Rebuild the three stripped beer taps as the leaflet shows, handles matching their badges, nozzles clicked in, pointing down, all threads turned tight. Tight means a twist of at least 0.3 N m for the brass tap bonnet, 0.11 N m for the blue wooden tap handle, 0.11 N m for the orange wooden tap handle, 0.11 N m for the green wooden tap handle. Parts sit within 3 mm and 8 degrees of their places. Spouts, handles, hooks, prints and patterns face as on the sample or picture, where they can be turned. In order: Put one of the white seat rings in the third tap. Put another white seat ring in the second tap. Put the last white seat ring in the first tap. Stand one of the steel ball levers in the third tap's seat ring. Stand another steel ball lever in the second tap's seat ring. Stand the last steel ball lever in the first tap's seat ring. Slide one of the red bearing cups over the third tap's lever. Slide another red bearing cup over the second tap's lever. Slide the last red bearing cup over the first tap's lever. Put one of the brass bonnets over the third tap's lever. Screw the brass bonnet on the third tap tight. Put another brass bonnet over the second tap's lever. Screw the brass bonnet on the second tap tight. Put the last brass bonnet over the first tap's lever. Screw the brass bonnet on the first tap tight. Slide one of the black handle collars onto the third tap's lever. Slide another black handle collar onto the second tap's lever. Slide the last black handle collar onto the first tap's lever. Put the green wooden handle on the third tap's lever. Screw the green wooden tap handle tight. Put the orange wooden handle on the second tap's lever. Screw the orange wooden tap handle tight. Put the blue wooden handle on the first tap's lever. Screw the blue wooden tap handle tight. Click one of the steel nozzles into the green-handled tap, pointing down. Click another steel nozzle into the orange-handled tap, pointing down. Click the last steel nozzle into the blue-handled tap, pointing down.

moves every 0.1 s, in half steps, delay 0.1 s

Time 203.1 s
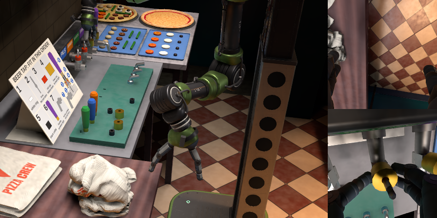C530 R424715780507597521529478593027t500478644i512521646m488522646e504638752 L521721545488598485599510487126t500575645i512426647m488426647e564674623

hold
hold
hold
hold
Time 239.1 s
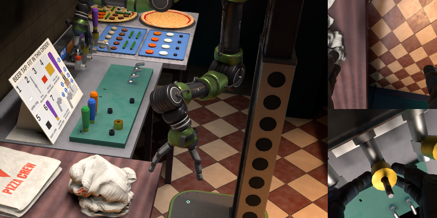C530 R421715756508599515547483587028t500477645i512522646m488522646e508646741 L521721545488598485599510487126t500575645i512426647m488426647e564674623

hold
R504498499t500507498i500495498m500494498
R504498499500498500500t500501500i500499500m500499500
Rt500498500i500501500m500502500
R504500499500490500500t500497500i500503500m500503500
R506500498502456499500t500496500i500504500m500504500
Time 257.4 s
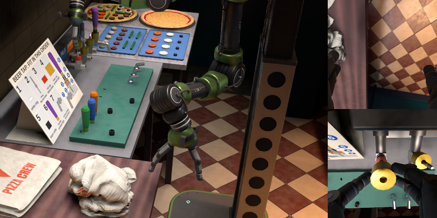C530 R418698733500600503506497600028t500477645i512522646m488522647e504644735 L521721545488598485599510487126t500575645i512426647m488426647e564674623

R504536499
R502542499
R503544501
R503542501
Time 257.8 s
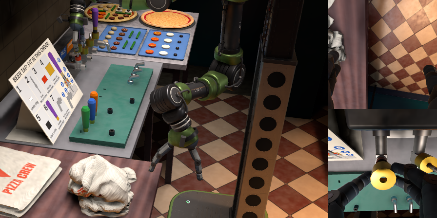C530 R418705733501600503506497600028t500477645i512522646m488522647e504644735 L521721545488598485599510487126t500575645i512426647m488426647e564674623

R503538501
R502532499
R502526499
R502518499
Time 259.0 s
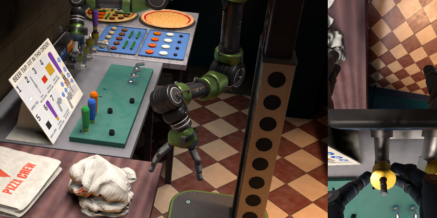C530 R418714733500600503506497600028t500476645i512522646m488522647e503642735 L521722544488598485599510487126t500575645i512426647m488426647e564674623

R503500501500526500500
R503502501500564500500
R503502501500598500500
R503502501500614500500
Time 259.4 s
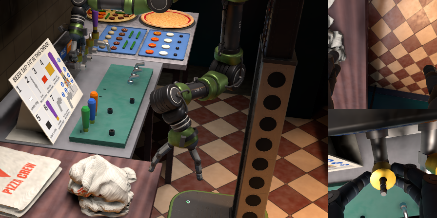C530 R418714733502600503534497594028t500476645i512521646m488522647e508648734 L521722544488598485599510487126t500575645i512426647m488426647e564674623

R503502501500620500500
R503502501501622502500
R503502501501622502500
R503502501501620502500
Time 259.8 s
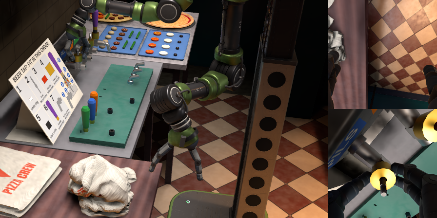C530 R418714733503600501587496549028t500476645i512521646m488522647e517656730 L521722544488598485599510487126t500575645i512426647m488426647e564674623

R503500501501596502500
R502500499501558502500
hold
hold
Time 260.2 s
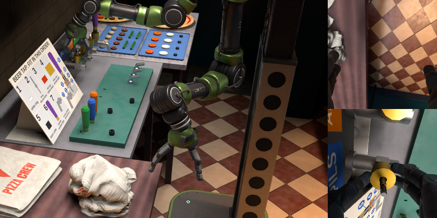C530 R418714733503600500600497508028t500476645i512521646m488522647e520658728 L521722544488598485599510487126t500575645i512426647m488426647e564674623

hold
Rt500511497i500491497m500490497
R502502499500498500500t500505499i500496499m500495499
Rt500499500i500501500m500501500
R503502501500498500500t500498500i500502500m500502500
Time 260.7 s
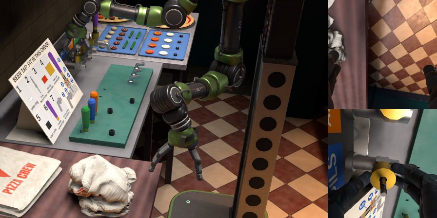C530 R418714733503600500600497509030t500476645i512522646m488523647e520658728 L521721544488598485599510487126t500575645i512426647m488426647e564674623

R502502499499490498500t500497500i500503500m500503500
R500500500503454491500t500496500i500503500m500504500
R499498498507412483500i500503500
R499496498510382480500
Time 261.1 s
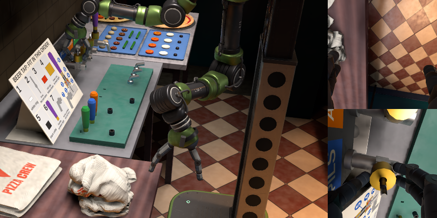C530 R418714733508600503595492531037t500471645i512525646m488526647e517656729 L521721544488598485599510487126t500575645i512426647m488426647e564674623

R499496496511370482500t500500501i500502500m500502500
R501496497507366489500t500501500i500502500
R503496497503366497500t500501500
R506498498500366500500t500499500
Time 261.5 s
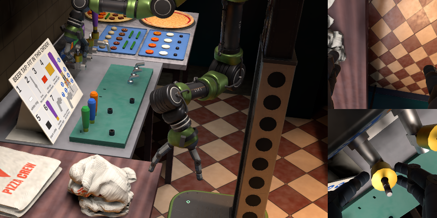C530 R418714733508598516545482588039t500472645i512527646m488528647e507647730 L521722544488598485599510487126t500575645i512426647m488426647e564674623

R506498500498366501500t500499500
R506498500498366501500
R505498503498368501500
R504498501500368500500
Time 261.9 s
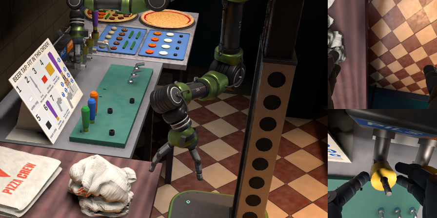C530 R418714733494598516469482593040t500471645i512528646m488528647e501641731 L521721545488598485599510487126t500575645i512426647m488426647e564674623

R505498503500368500500
R506496500499366498500
R507496502499366498500
R505496503500366500500
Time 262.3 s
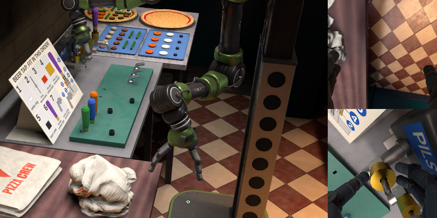C530 R418714733484598507411483543040t500471645i512528646m488528647e495632730 L521721544488598485599510487126t500575645i512426647m488426647e564674623

R505498503500368500500
R505498503500368500500
R503496503502366499500
R503498503502366499500
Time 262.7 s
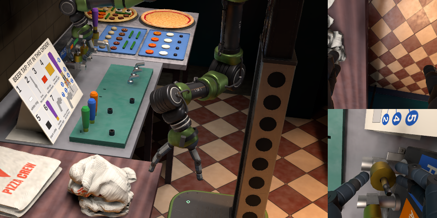C530 R418714734483598494407482467040t500471645i512528646m488528647e495633727 L521721544488598485599510487126t500575645i512426647m488426647e564674623

R503498503502366499500
R501498504500368500500
R501498504500366500500
R501498502500366500500
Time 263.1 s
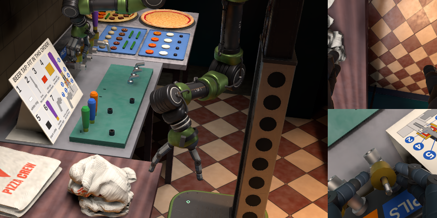C530 R418714734493598484459482411040t500471645i512528646m488528647e500640725 L521721544488598485599510487126t500575645i512426647m488426647e564674623

R500498500502366499500
R500498500502368499500
R498498501501368502500
R500500500501368502500
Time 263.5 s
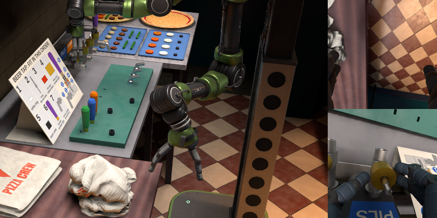C530 R418714734507598484535482408040t500471645i512528646m488528647e506647725 L521721544488598485599510487126t500575645i512426647m488426647e564674623

R500500500501374502500
R500498500501410502500
R501498502
hold
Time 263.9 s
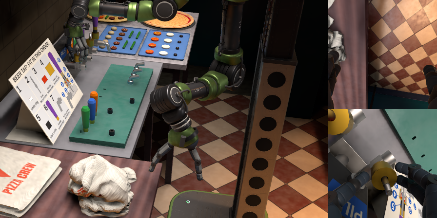C530 R417714734514599490580483443040t500471645i512528646m488528647e510650726 L521721544488598485599510487126t500575645i512426647m488426647e564674623

hold
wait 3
Rt500505500i500495500m500494500
hold
R503498501500502500500t500505500
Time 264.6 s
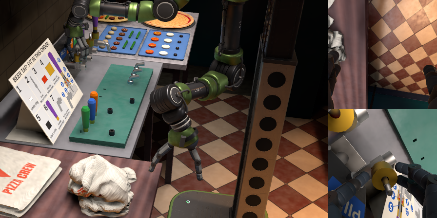C530 R417714734514599490581483443036t500473645i512526646m488526647e510651726 L521721544488598485599510487126t500575645i512426647m488426647e564674623

R503498501500504500500t500505500i500495500m500494500
Rt500501500i500499500m500498499
R503498501500510500500t500506498i500495499m500494498
R504500501500544500500t500512496i500491497m500490496
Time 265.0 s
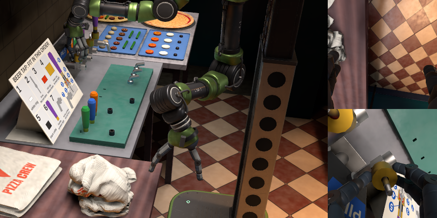C530 R417714734514599490580483442031t500475646i512524647m488523647e510651726 L521721544488598485599510487126t500575645i512426647m488426647e564674623

R505500503500584500500t500515494i500488496m500487496
R505498503500614500500
R507498502500624500500t500515495m500487496
R506496500500628500500i500489497
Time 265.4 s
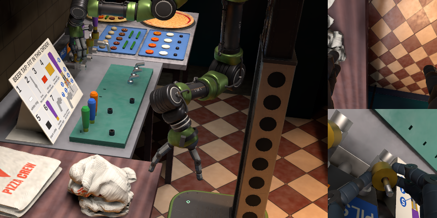C530 R418714734508598484543482412028t500477645i512523646m488522646e507648725 L521721545488598485599510487126t500575645i512426647m488426647e564674623

R506496500500628500500
R506498500500628500500
R506498498500628500500
R506496498499628498500
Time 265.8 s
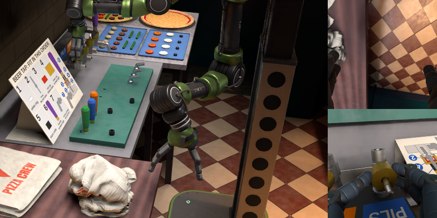C530 R418714734494598483470482406028t500477645i512522646m488522646e501641725 L521721545488598485599510487126t500575645i512426647m488426647e564674623

R506496498499626498500
R505498496499626498500
R503498497500628500500
R503496497500628500500
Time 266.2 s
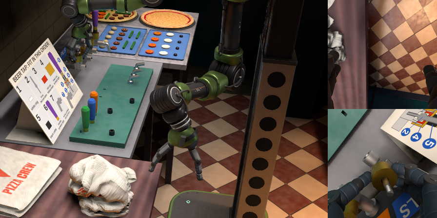C530 R418714734485599492414483452028t500477645i512522646m488522646e495633727 L521721545488598485599510487126t500575645i512426647m488426647e564674623

R503496497500628500500
R501498496498628501500
R501498496498628501500
R499498496499628503500
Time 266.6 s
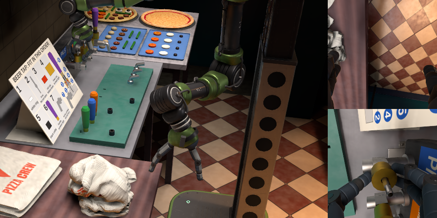C530 R418714733484599505405483525028t500477645i512522646m488522646e494631729 L521721545488598485599510487126t500575645i512426647m488426647e564674623

R499498498501628502500
R499498498501628502500
R497498499500628500500
R497498499498628501500
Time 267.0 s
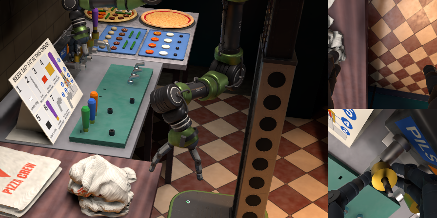C530 R418714733491598515448482584028t500477645i512522646m488522646e499638731 L521721544488598485599510487126t500575645i512426647m488426647e564674623

R498498501499628503500
R498498501501628502500
R498498501501620502500
R498498501501584502500
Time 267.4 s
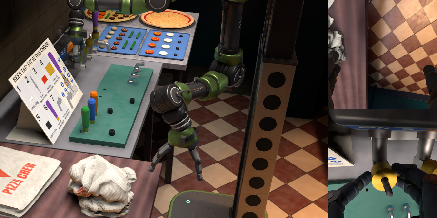C530 R418714733504598517521482596028t500477645i512522646m488522646e505646731 L521721544488598485599510487126t500575645i512426647m488426647e564674623

R500496500499544503500
hold
hold
hold
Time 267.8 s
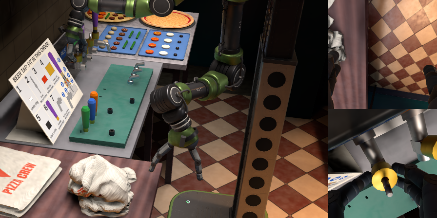C530 R418714733508599515547483587028t500477645i512522646m488522647e507648730 L521721545488598485599510487126t500575645i512426647m488426647e564674623

Rt500511497i500492498m500491498
R503498501502498499500t500504499i500497499m500497499
R503498501502496499500t500499500i500501500m500501500
R503498501500490500500t500498500i500502500m500502500
R504498501500456500500t500497500i500503500m500503500
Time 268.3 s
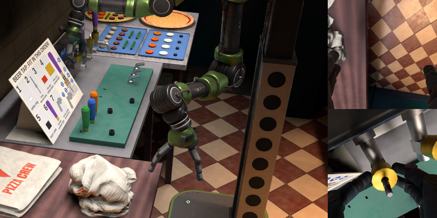C530 R418714733508598516546483587031t500476645i512524647m488524647e507647730 L521721544488598485599510487126t500575645i512426647m488426647e564674623

R504498501500416500500t500497500i500503500m500503500
R506498500500386500500t500497500
R506500500500374500500
R508498499499372498500i500501500m500502500
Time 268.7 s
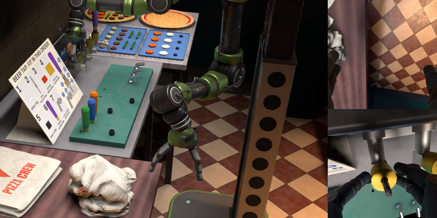C530 R418714733499598518500482598037t500472645i512527647m488526647e503643731 L521721545488598485599510487126t500575645i512426647m488426647e564674623

R506498500499372498500i500501500
R506496500499372498500
R507498502499372498500
R507498502500372500500
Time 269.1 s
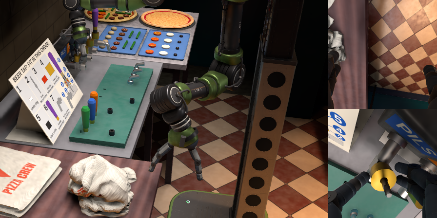C530 R418715733488598513432482571039t500471645i512528647m488528647e496634730 L521721544488598485599510487126t500575645i512426647m488426647e564674623

R508498504500374500500
R505496503500374500500
R505496503499372498500
R503496503499372498500
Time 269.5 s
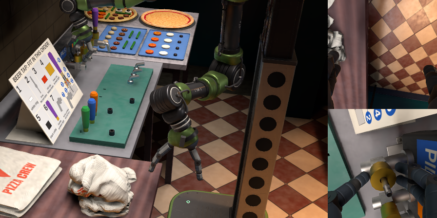C530 R418715733482598501402482504039t500471645i512528647m488528647e494631728 L521721544488598485599510487126t500575645i512426647m488426647e564674623

R503498503500372500500
R503498503500372500500
R503498503502372499500
R501498504502372499500
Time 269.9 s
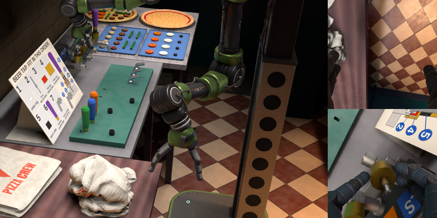C530 R418714734487598488426482435039t500471645i512528647m488528647e497636726 L521722544488598485599510487126t500575645i512426647m488426647e564674623

R501498502502372499500
R500498500500372500500
R500498500500372500500
R500498500501374502500
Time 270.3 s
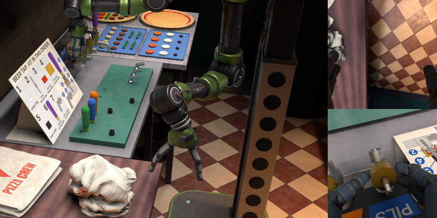C530 R418714734499598482492482402039t500471645i512528647m488528647e503644724 L521721544488598485599510487126t500575645i512426647m488426647e564674623

R500498500501374502500
R500500500501374502500
R500500500500380500500
R501500502501414502500
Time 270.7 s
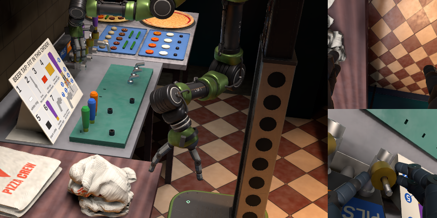C530 R417714733511598487561482423039t500471645i512528647m488528647e509649725 L521721544488598485599510487126t500575645i512426647m488426647e564674623

R501498502
hold
hold
Rt500499501
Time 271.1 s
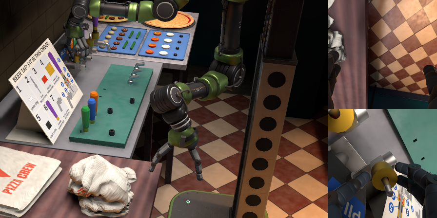C530 R417714734514599490581483443039t500472645i512528647m488528647e510651726 L521721544488598485599510487126t500575645i512426647m488426647e564674623

Rt500503501i500496500m500495500
Rt500504500i500495500m500494500
Rt500506500i500495500
R503498501500502500500t500506500i500499500m500494500
Rt500501500i500499500m500498500
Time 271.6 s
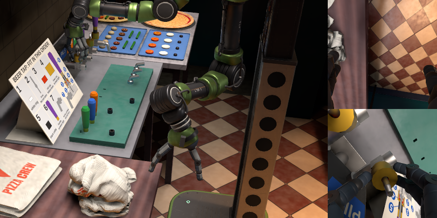C530 R417714734514599490581483443032t500475646i512525647m488524647e510651726 L521721544488598485599510487126t500575645i512426647m488426647e564674623

R503498501500504500500t500506498i500495498m500494498
R503498501500510500500t500511495i500490497m500490496
R504498501499544498500t500511496
R505498503499584498500i500490498m500490497
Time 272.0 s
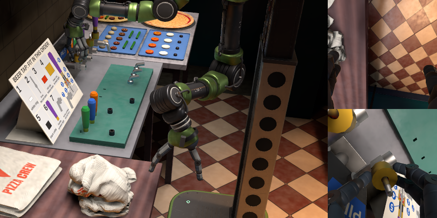C530 R417715734514599490578483440030t500476645i512524646m488523647e510650725 L521722544488598485599510487126t500575645i512426647m488426647e564674623

R505498503500614500500t500511497i500491498
R507498502500626500500t500512497
R507498502500628500500
R506498500500628500500
